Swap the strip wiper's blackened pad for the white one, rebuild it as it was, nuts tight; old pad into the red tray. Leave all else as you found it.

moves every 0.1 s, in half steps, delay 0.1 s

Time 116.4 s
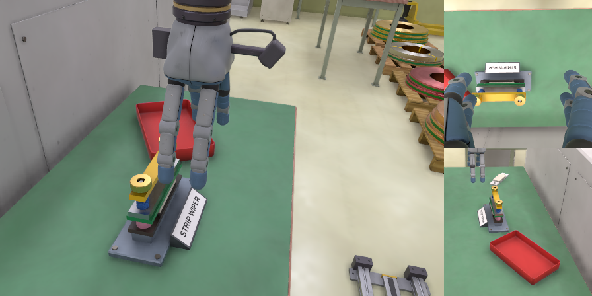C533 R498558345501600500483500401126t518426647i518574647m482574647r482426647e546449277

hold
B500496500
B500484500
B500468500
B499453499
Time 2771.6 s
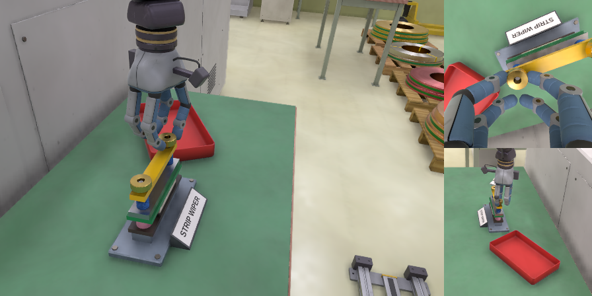C533 R479576377500600500468500405024t519480647i518520647m482509643r482491643e535458324

R500500482500382500500i501491497m500502501r500498501
R500500484500394500500t499511496i501488496m500498500r500502499
R505498487500416500500t499507498i501492498m500502501r500498501
R503500492500446500500t499506498i502493498m500503501r500497501
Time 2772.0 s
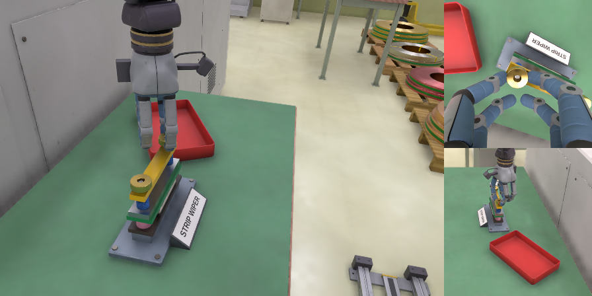C533 R479576374500600500536500407025t519479647i518520646m482511644r482489644e536457323

R501500494500474500500t499507498i502491498m500503501r500498501
Rt500505498i502494498m500504501r500497501
Ri502494498
R500500500t500507498i502493498m500500499r500499500
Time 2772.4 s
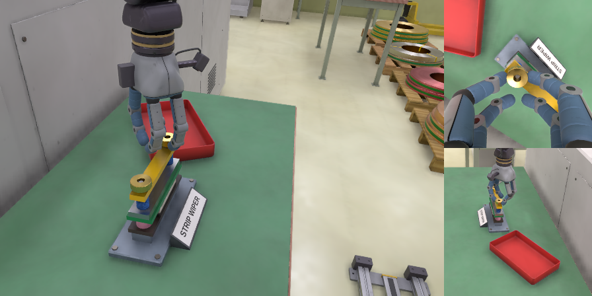C533 R480576373500600500558500419025t519479647i518520647m482514645r482487645e536457322

R500500500500504500500t500504499i501496499m500499500r500501500
R500500502500508500500t499500500i500500501
R498500502500520500500i500501500r500501500
R496500504500534500500t500499500i500501500m500501500r500499500
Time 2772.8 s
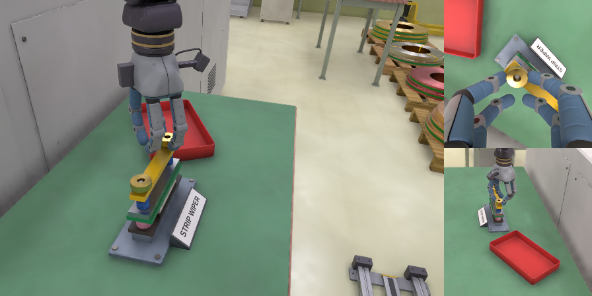C533 R479576373500600500552500415027t518478647i518521647m482513645r482488645e536457322

R497500508500560500500m500502500r500498500
R497500512500588500500t500499500i500501500r500497500
R498500516498608500500t500495499i500505499m500506500r500494500
R500500518498614500500t500492499i500507499m500511501r500489501
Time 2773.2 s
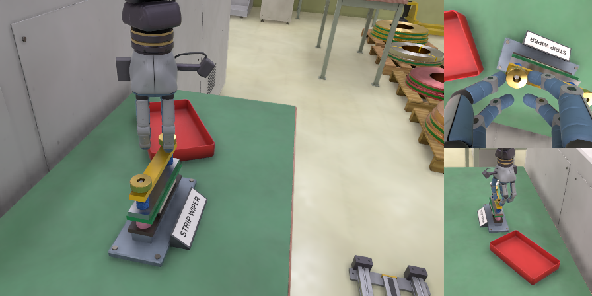C533 R479576376500600500499500400031t518476647i518522647m482516645r482485645e535458324

R504500518500616500500t500494500i500506500m500511502r500489502
R508502515500616500500t500499500r500491501
R512502515500616500500m500505501r500495501
R514500513498616500500
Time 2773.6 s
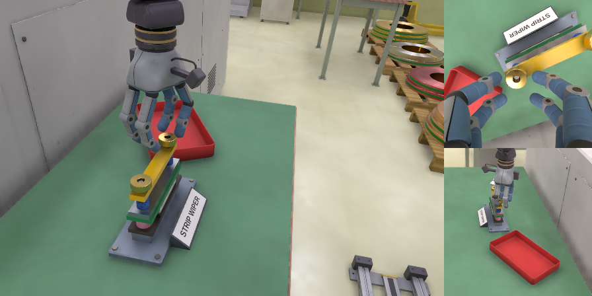C533 R480576379500600500427500432041t518471646i518528647m482526646r482474646e536458325

R515500508498616500500r500498501
R517500504498616500500
R518500502500616500500r500499500
R518500498500616498500
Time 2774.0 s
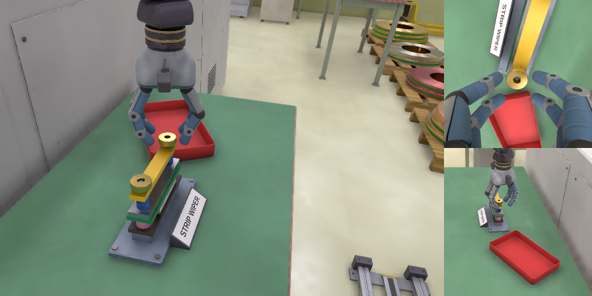C533 R484576380500600500400500506040t518472646i518528647m482528646r482472647e537458326

R517500494498616498500
R515500492498616500500
R513500488500616500500
R509500487500616500500
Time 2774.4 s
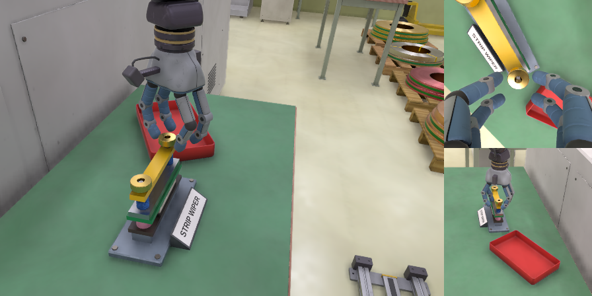C533 R487576379500600500436500577040t518472646i518528647m482528646r482472646e539456324

R506500483500616500500
R504500483498616500500
R500500482498616500500
R498500482498616500500
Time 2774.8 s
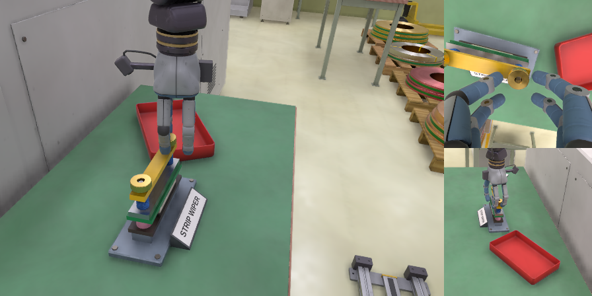C533 R488576375500600500512500599040t518472646i518528647m482528646r482472646e540455322

R494500483500616500500
R490500487500616498500
R486500487498616500500
R485502490498616500500
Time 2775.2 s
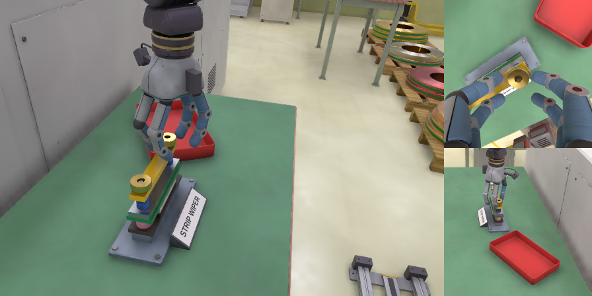C533 R486576372500600500580500560040t518472646i518528647m482528646r482472646e540455321

R485500494498616500500
R484500498500616498500
R484500500500616500500
R482502502500616500500
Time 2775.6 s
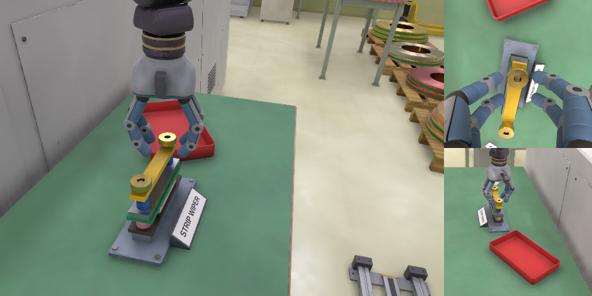C533 R483576371500600500600500493040t518472646i518528647m482528646r482472646e538455321

R486500504498592500500
R492500503498548500500
hold
hold
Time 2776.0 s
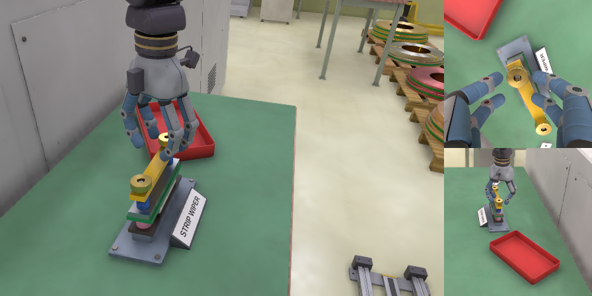C533 R481576372500600500583500444040t518472646i518528647m482528646r482472646e537456322

hold
Rt500503500i500496500m500497500r500503500
Rt500507500i500495500m500493500r500507500
Rt500510500i500495500m500496500r500510500
Rt500504500i500495500m500496500r500505500
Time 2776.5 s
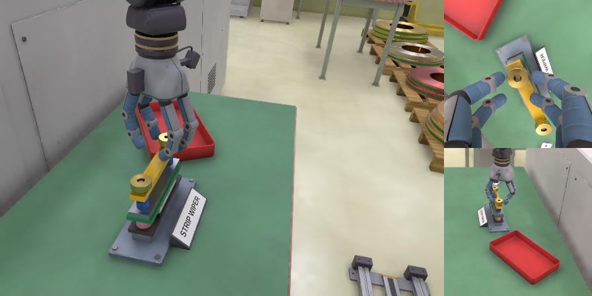C533 R481576372500600500583500445033t518476646i518525647m482524646r482476646e537456322

Rt500501500i500495500m500496500r500505500
Rt500499500i500495500m500496500r500502500
Rt500503499i500496499m500498499r500503499
Rt500508498i500491497m500493498r500509497
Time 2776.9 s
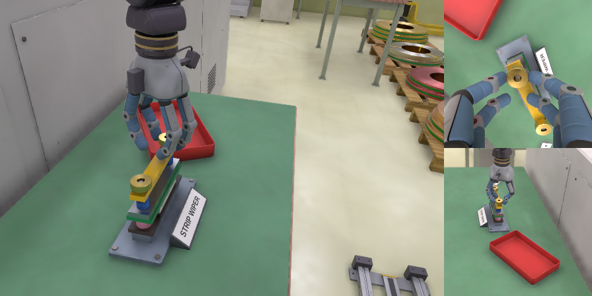C533 R481576372500600500583500445027t518478647i518521647m482520646r482482646e537456322

Rt500513496i500485494m500487495r500514495
Rt500513496i500484494m500487495r500514495
R500500500500496500500t500513495i500483493m500490496r500510496
R502500500500486500500i500483494r500505498
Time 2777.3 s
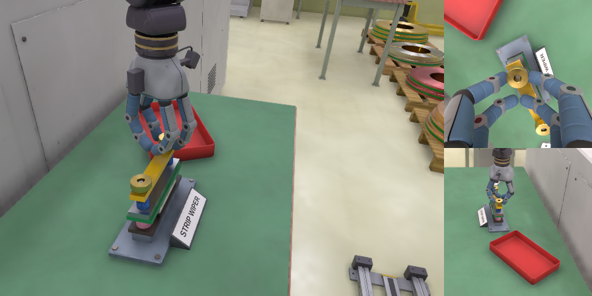C533 R481576372500600500584500446024t518480646i518520646m482508642r482495642e537456322

R506500497500470500500t500512496i500484494m500498500r500502499
R508498497502450500500i500484495m500499500r500501500
R512498497502426500500t500511497i500485495
R514500498502402500500i500486495m500499500r500500501
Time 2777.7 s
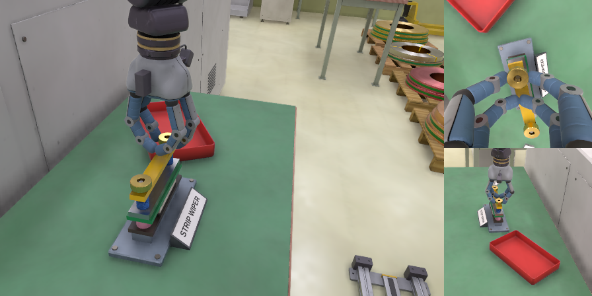C533 R482576372500600500595500468024t519480646i518520646m482508642r482494642e537456321

R516500500500388500500t499510497i500487496m500501501r500499501
R518500502500382500500t499509497i500489496m500503501r500498501
R517498506500380500500t499506498i500491498m500505502r500496502
R515500510502380500500t499505498i500493498m500506502r500494502
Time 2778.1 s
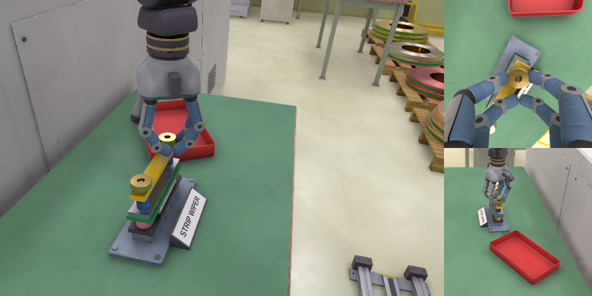C533 R486576372500600500585500553025t519480647i518521647m482511643r482492643e539455321

R512500515502382500500t500504499i500494499m500506502r500494502
R508500515500382500500
R504500518500380500500t500506498i501491497m500499500r500500499
R502500518500380502500t499507497i501489496m500496498r500503498
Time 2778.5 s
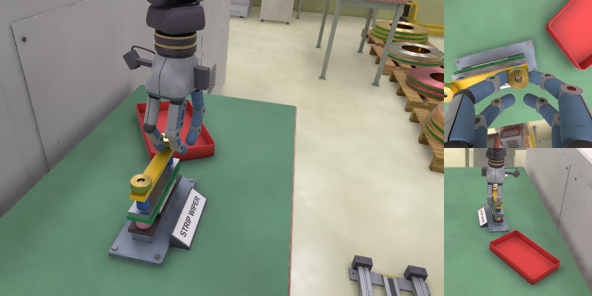C533 R487576375500600500519500598025t519480647i518522647m482516645r482487645e540455322

R500500518500382502500m500496499
R498500516502382500500t499508498i501489497m500497499r500503499
R492500515502382500500t500509497i501487496m500497499r500504499
R489500513502380500500t500512496i501484495m500494498r500507498
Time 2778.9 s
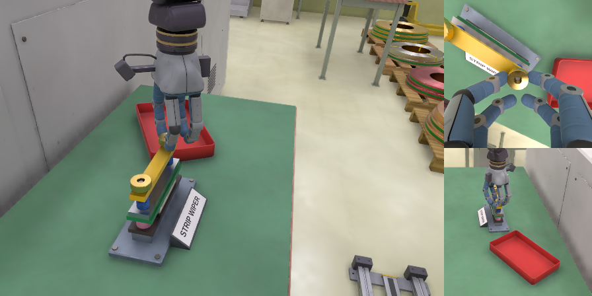C533 R487576378500600500440500580024t519480647i518521647m482511644r482491643e539456324

R487500512500380500500i501484494r500505498
R483498508502380500500t499510496i501486495m500498499r500501499
R483498508502382500500t499507498i501489497m500502501r500497501
R482500502502382500500t499506498i501492498m500505502r500495502
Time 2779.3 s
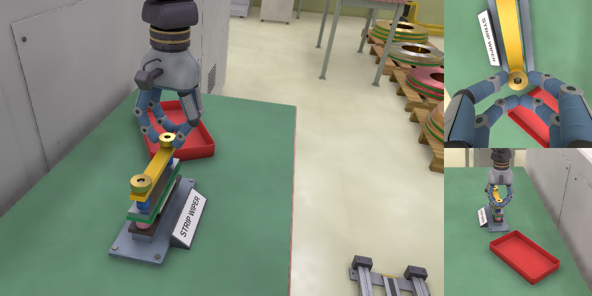C533 R484576380500600500402500520024t519480647i518520646m482508643r482494642e538457325

R482500500500382502500i501493498m500505502r500495502
R481500496500380502500i501493498m500504501
R485500492502380500500t499505498i502495498m500504501r500496501
R484500488502380500500t499506498i502493498m500502500r500499501
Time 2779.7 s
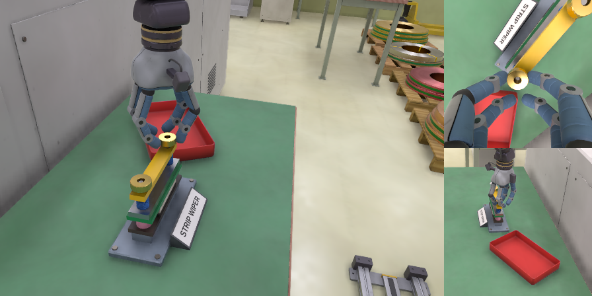C533 R481576379500600500419500442025t519480647i518520647m482513644r482489644e536458326

R490500483502382500500t499508497i502490497m500498499r500502499
R492498483500382502500t499511497i502486496m500494498r500507498
R496498482500382502500t499514495i502484494m500490496r500510496
R498500482500382500500i502484494
